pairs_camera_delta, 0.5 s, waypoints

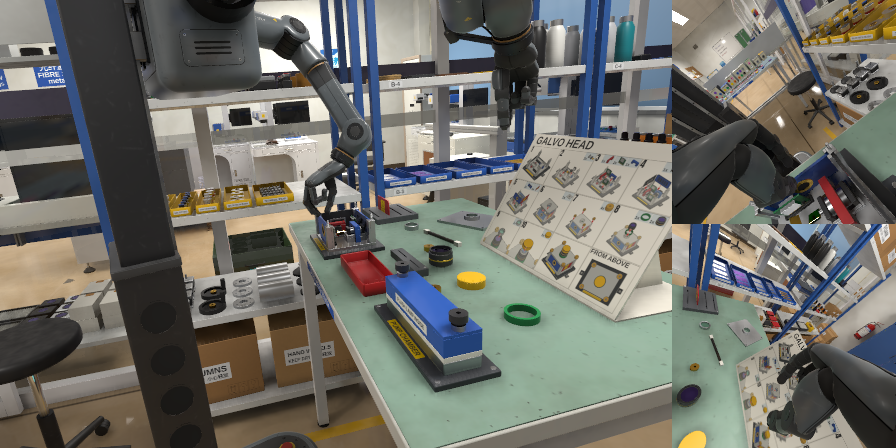R 324 -196 785, 8 96 27, 58 -26 77, 23, tips 17 19 124, 26 73 125, 6 44 75, -13 40 67. L -39 -39 1128, 6 96 28, 97 -12 19, 12, tips 17 -32 123, 25 -61 124, 6 -61 125, -13 -42 62. Base. Camera 377, -8 -96 -28

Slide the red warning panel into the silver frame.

R: position x=+0 y=+0 z=+0 grip=-1 thumb thumb_x=+0 thumb_y=+0 thumb_z=+0 index index_x=+0 index_y=+0 index_z=+0 middle middle_x=+0 middle_y=+0 middle_z=-1 ring ring_x=+0 ring_y=+0 ring_z=+0 | L: position x=+0 y=-7 z=-2 rotation rx=-0.1 ry=-0.5 rz=+0.0 grip=+1 thumb thumb_x=+0 thumb_y=+1 thumb_z=+0 index index_x=+0 index_y=+0 index_z=+0 ring ring_x=+0 ring_y=+1 ring_z=+5 | base forward=+0 left=+0 turn_left=+0.0
